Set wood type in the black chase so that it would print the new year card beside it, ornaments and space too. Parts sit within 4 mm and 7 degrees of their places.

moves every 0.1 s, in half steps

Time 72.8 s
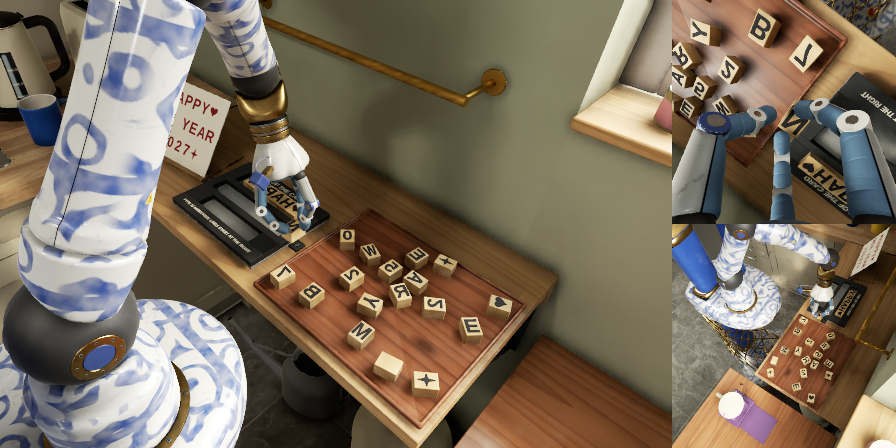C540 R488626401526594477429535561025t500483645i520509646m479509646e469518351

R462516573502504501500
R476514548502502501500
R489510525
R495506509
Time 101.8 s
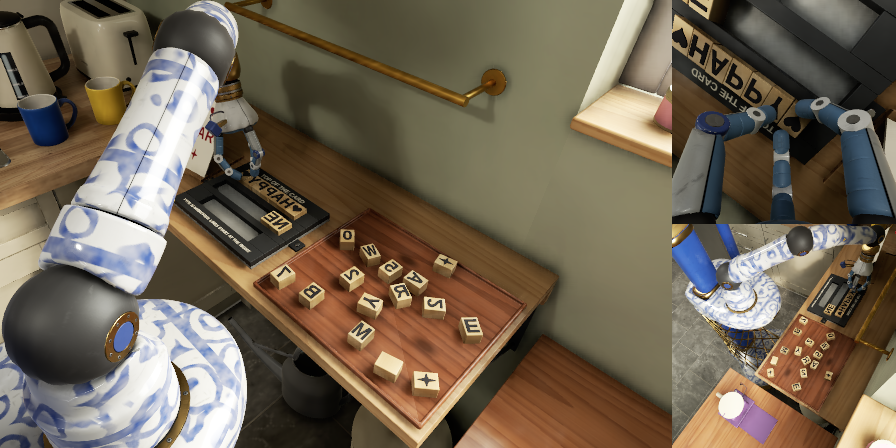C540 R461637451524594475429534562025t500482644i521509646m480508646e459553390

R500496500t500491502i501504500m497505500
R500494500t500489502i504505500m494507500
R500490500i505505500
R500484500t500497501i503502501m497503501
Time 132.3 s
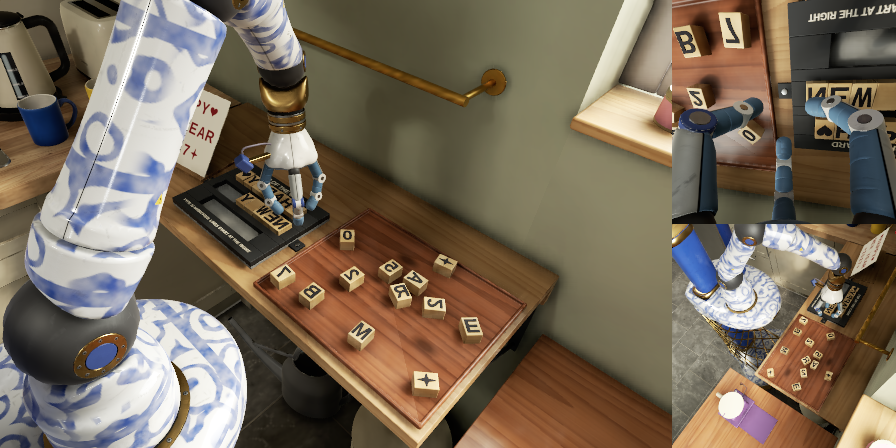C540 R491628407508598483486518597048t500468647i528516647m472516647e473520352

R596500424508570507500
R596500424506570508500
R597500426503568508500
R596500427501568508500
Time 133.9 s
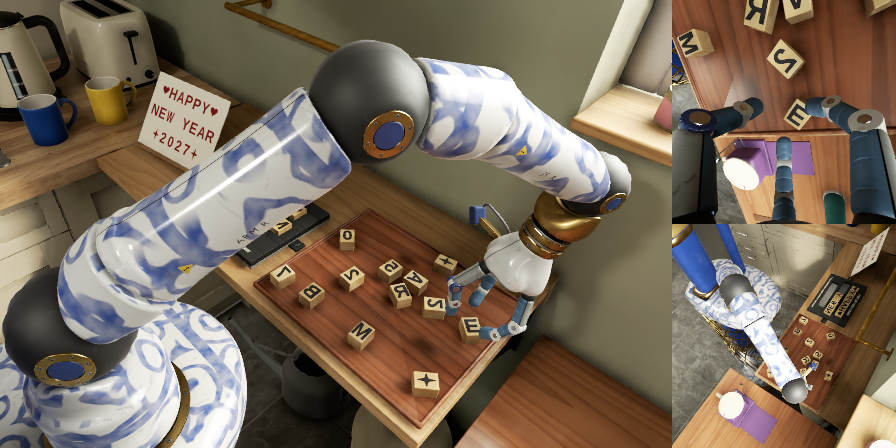C540 R557632357466594498594534507048t500468647i528516647m472516647e508540334

R500500500
hold
hold
R496508502
R492514501
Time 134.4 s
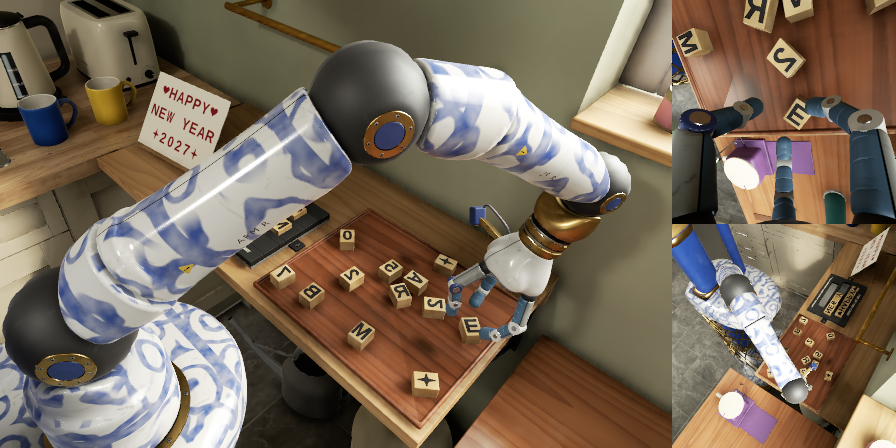C540 R556633357466594497594534507048t500468647i528516647m472516647e508540334

R492520501500498500500
R497522500
R500516500
R500508500t500503500i497498500m503498500
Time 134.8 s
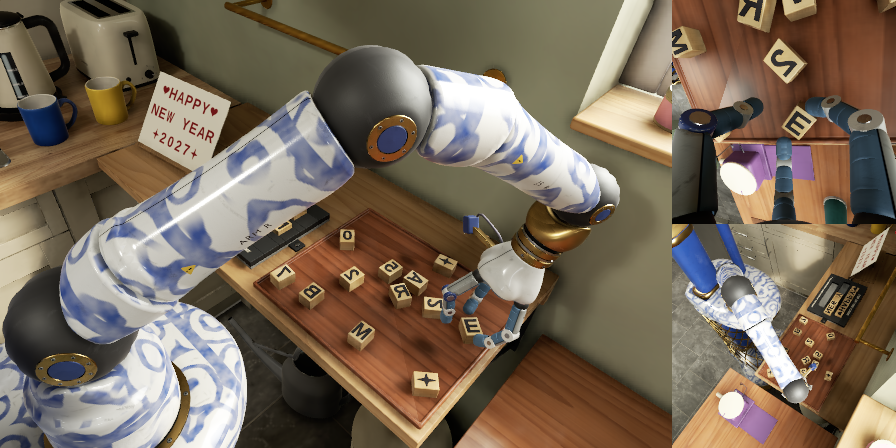C540 R556637357466594497594535508048t500468647i528516647m472516647e509541335

R500502500t500508500i492496500m508496500
Rt500509500i492495500m508496500
R503500500t500504499i495497498m505497498
R503498500t500504498i493496497m507496497
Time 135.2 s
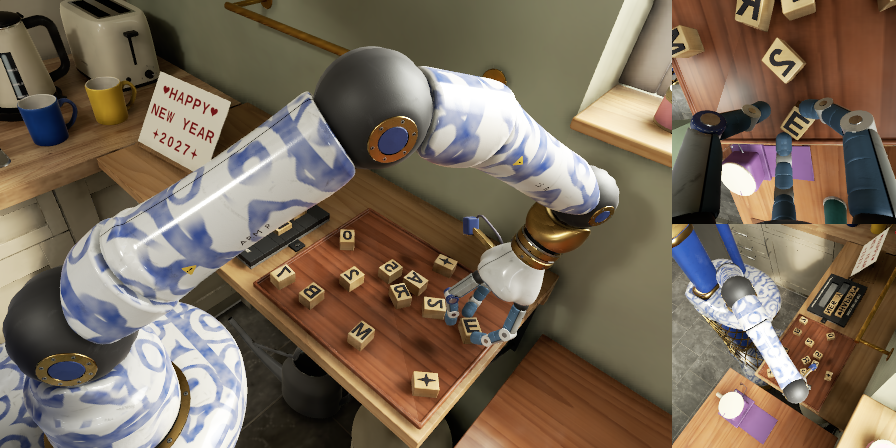C540 R556637357466594497594534508034t500476646i522512647m478512647e509542335

R503500500
R503500500t500504499i493497498m507497498
R503496500
R500492500t500502500
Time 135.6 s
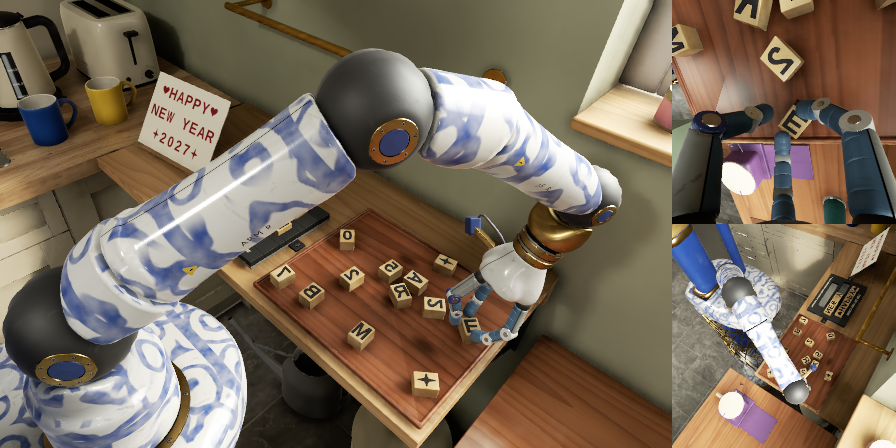C540 R556637357466594497594534508028t500480645i521510646m480510646e509542335

R500482500
R500472500
R500466500
R500468500
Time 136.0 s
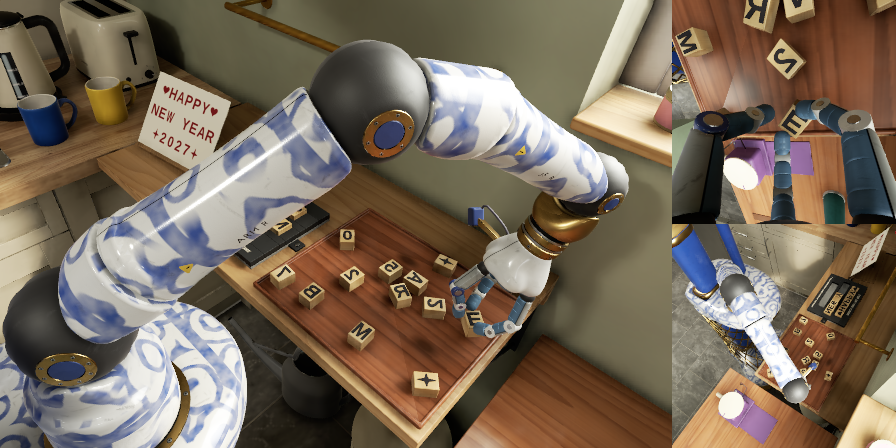C540 R556632357466594497594534508027t500481645i521509646m480509646e508540334

R500480500
hold
hold
hold
R493496505501496498500
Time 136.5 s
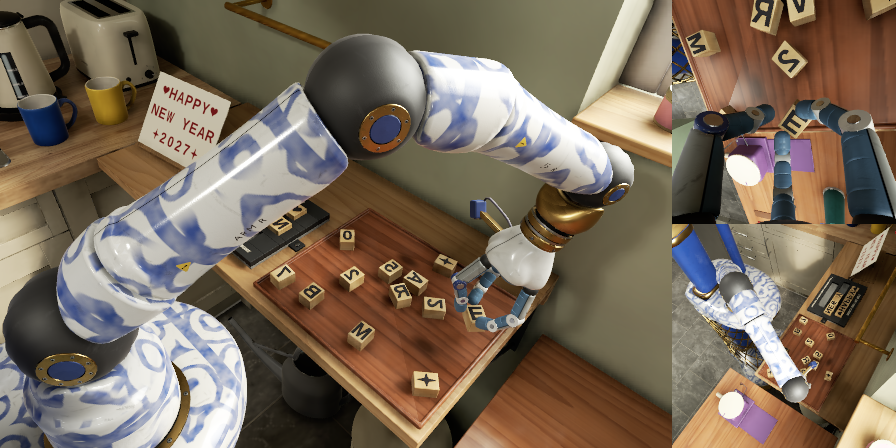C540 R556629357466594497594534508027t500481645i521509646m480509646e507539334

R481492513503490497500
R457486528505476494500
R435484544509460489500
R415484558511446488500
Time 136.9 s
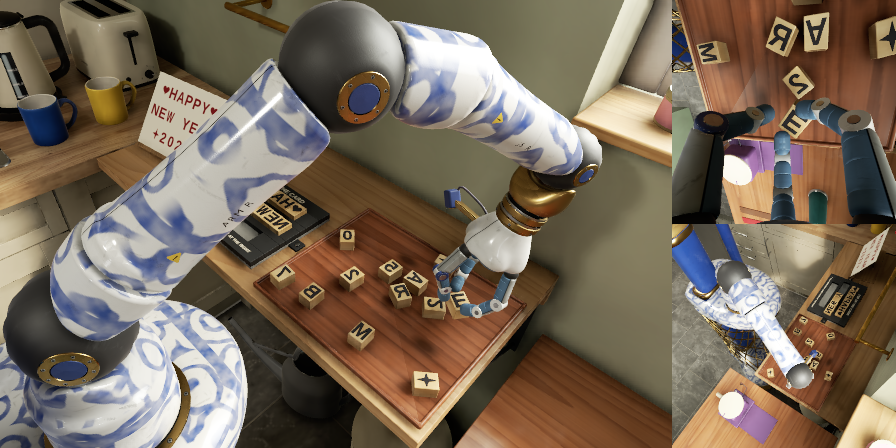C540 R551628361469595496593531520027t500481645i521509646m480509646e501532335

R402488566511440488500
R398494570509436489500
R400498572508436488500
R400498572506434490500
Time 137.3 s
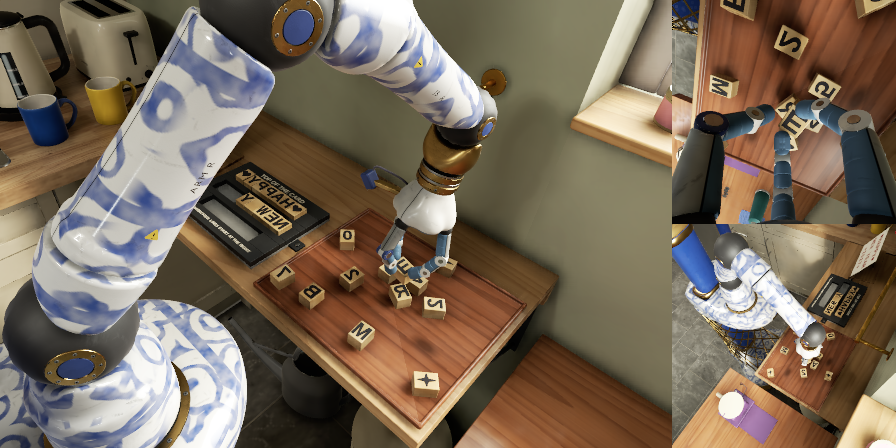C540 R529626377482598491574519565027t500481645i521509646m480509646e487522338

R401498570505434491500
R403500572502436491500
R403500574499436492500e466492526
R402500576498434493500
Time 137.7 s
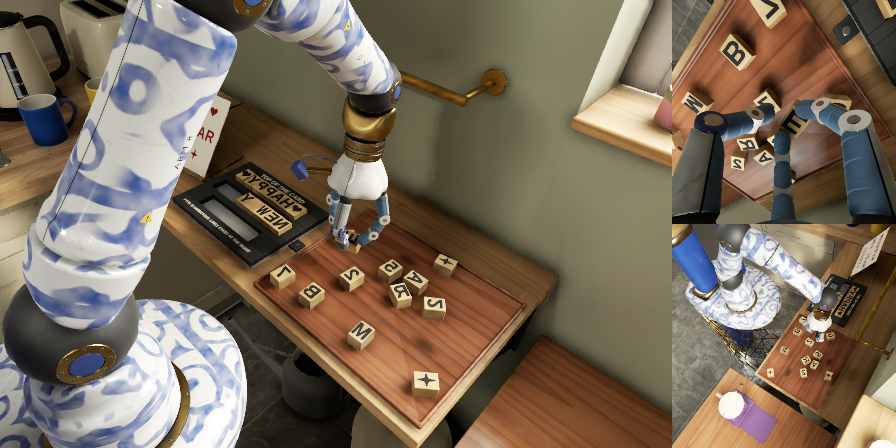C540 R509626392494599487537514592027t500481645i521509646m480509646e477518343

R404498576495434493500
R403498577494434495500
R403498577492436493500
R403500577491436495500
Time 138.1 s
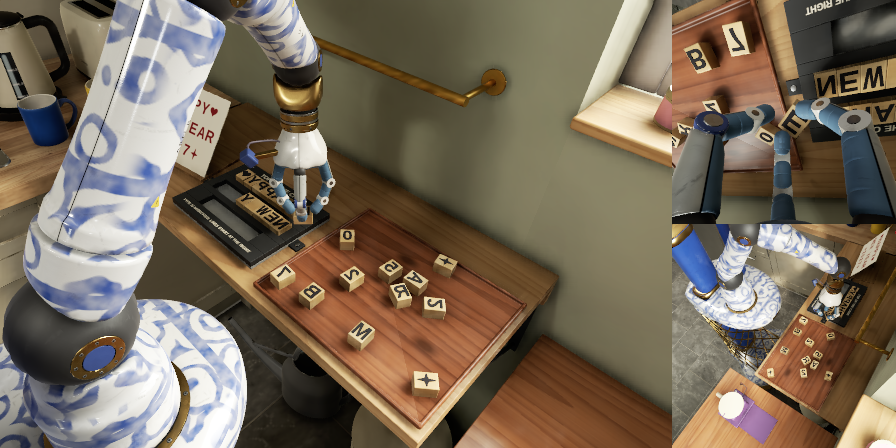C540 R489626409507598482492518598027t500481645i521509646m480509646e472520353

R405500579490436496500
R405504581487436497500
R403508580484436497500
R413514572486444498500
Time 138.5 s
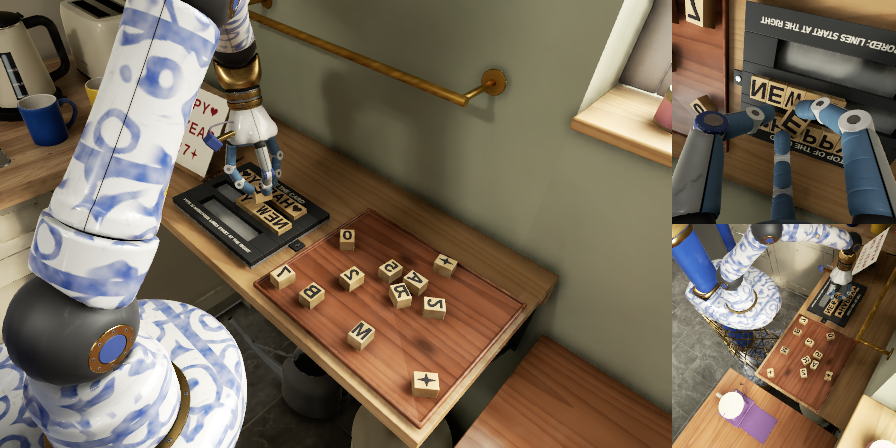C540 R470626425519596478450528582027t500481645i521509646m480509646e466528368

R429518560487452499500
R453516539491468498500
R474512520496484499500
R491506508
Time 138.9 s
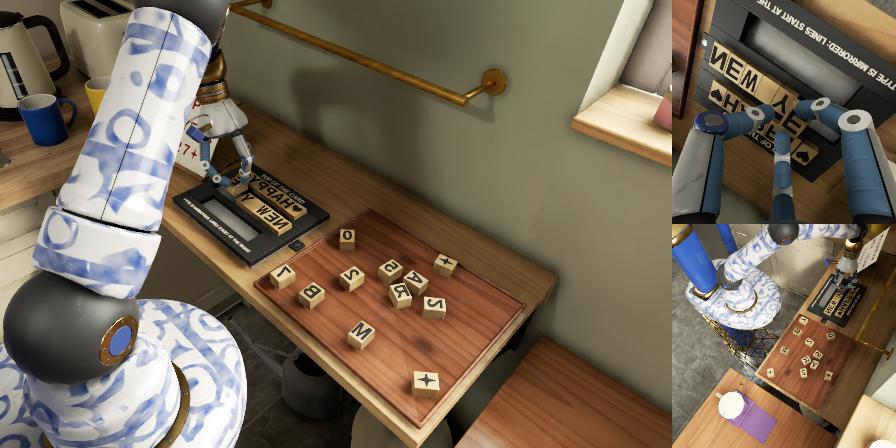C540 R459630434525594476432535565027t500481645i521509646m480509646e461536378

hold
hold
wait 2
R503502500
R503504503
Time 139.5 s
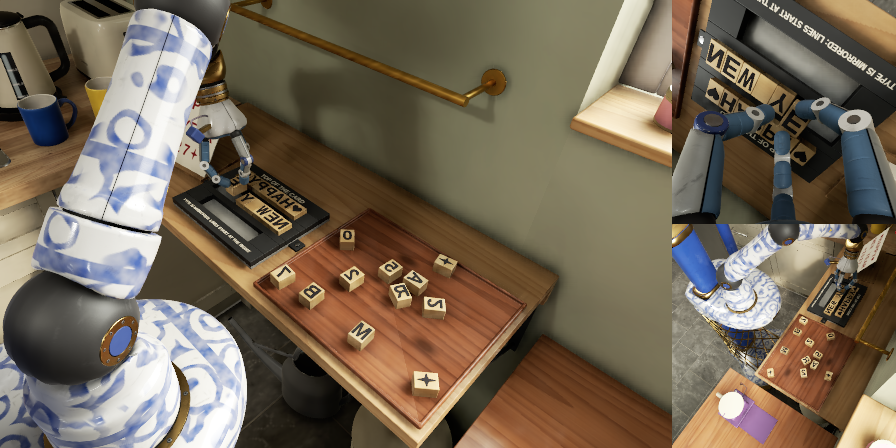C540 R459630435525594477432534565027t500481645i521509646m480509646e461536378

R503506503
R500508500
R500510497
R501510498
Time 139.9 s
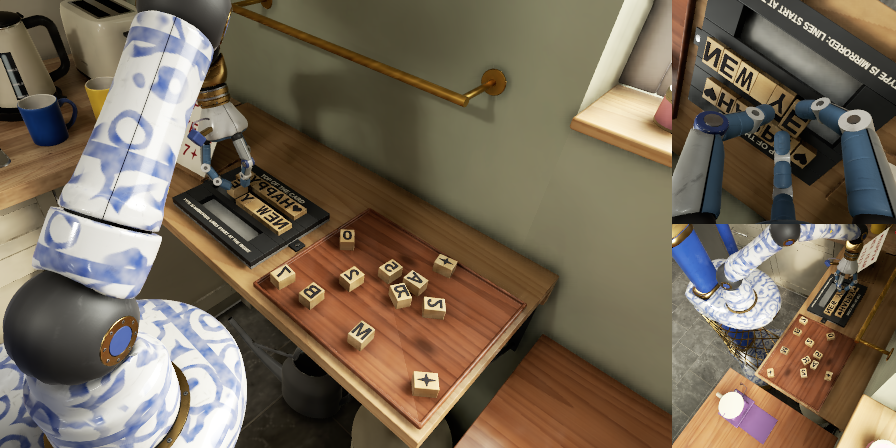C540 R459632435525594477432534565027t500481645i521509646m480509646e461537379

R500510500
R500510500
R500510500
R501510498
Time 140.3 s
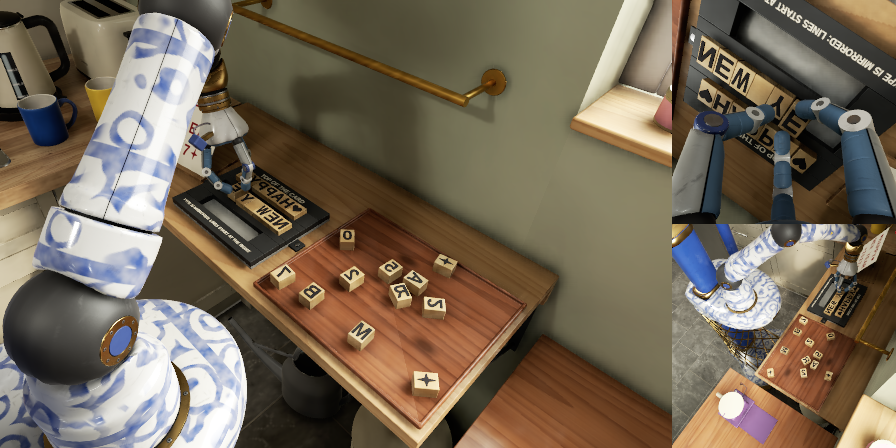C540 R459634435525594477432534565027t500481645i521509646m480509646e461538380

R501508498
R501508498
R501510498
R503510497
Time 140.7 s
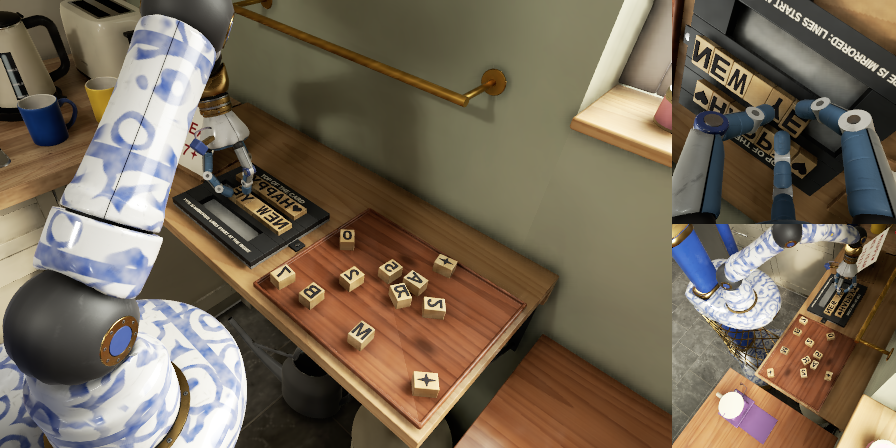C540 R459636435525594477432534565027t500481645i521509646m480509646e461539380

R501506498
R501502498
hold
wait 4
R503500497i494499498m506499498
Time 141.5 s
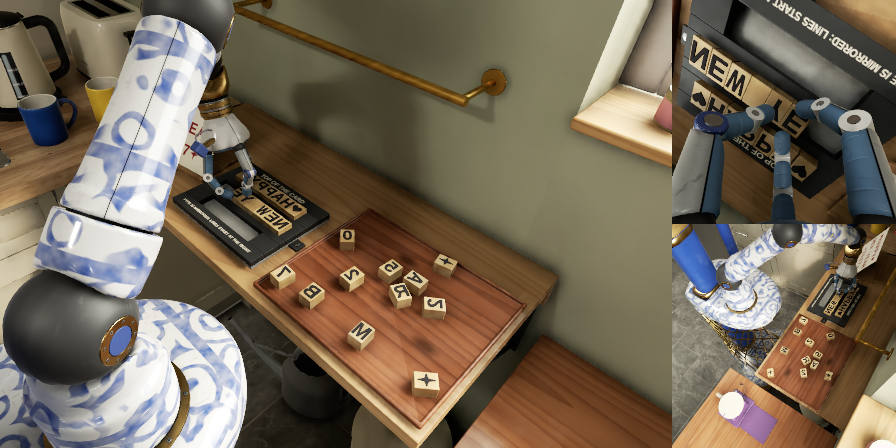C540 R459637435525594477432534565027t500481645i521510646m480509646e462539380

Rt500496501i497501499m502501499
R503498497t500492501i502504500m497504500
R501496498t500490502i505504501m495505501
R501490498i505504501m495504501
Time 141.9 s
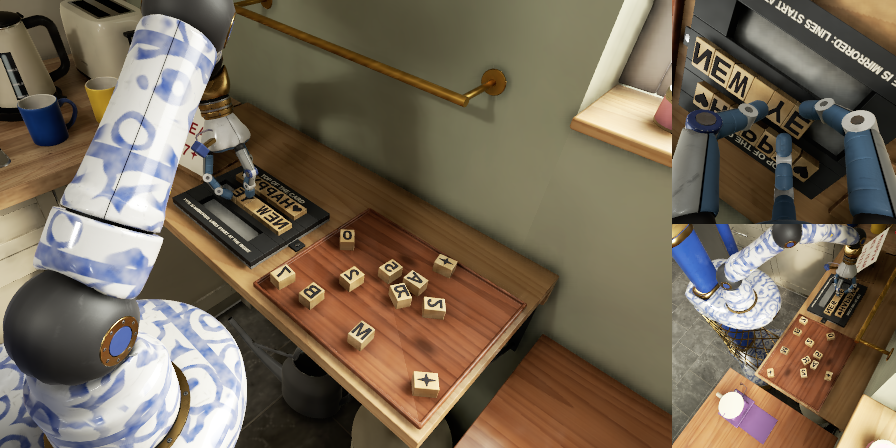C540 R460636434525594477432534565039t500472646i523513646m477514646e462538380

R500484500
R501476498t500497500i504502500m496502500e507492492
R504470495
R516468482500504500500t500498500i502501500m498501500
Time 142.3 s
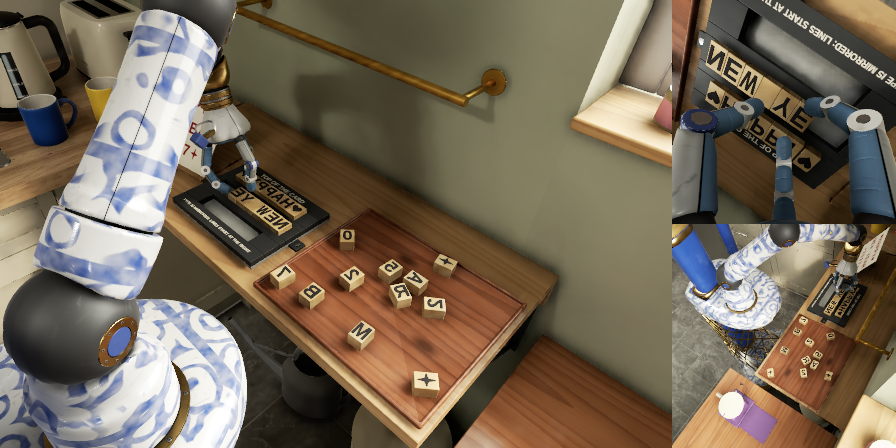C540 R460631433525594477432534565047t500469647i528516647m473516646e463536378

R529470464502508501500
R548480439502516501500
R563488419502520501500
R570496408502522501500
